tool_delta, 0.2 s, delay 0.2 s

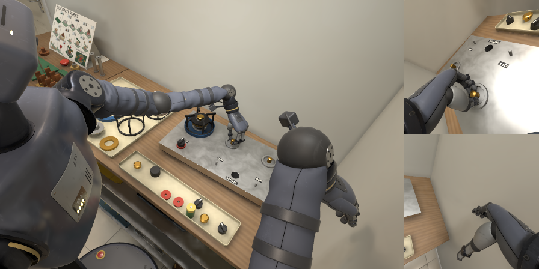R 271 439 243, 0 100 0, 100 0 6, 96, tips 15 -12 123, 21 106 124, 4 106 125, -13 107 122, -28 104 102. L 216 785 762, -1 100 0, -63 -1 77, 14, tips 14 -32 125, 25 -61 125, 6 -60 125, -10 -42 56, -22 -41 51. Base. Camera 871, 6 71 70, 100 -9 0

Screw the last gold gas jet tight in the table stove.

R500499500 L501500500501500411507t501504499i500497500m500496500r500501506l500501504 B500500500
